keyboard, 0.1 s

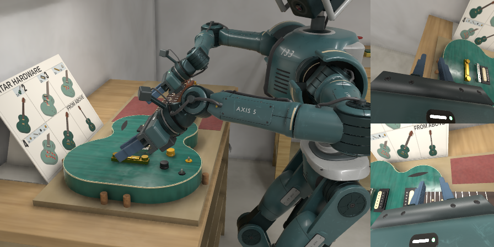R -115 469 1319, -76 65 2, 3 1 100, 36. L -133 418 820, -79 61 12, 15 0 99, 31. Base. Camera 616, 0 39 92, 100 -1 0

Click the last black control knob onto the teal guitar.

R> d3 w24 q1
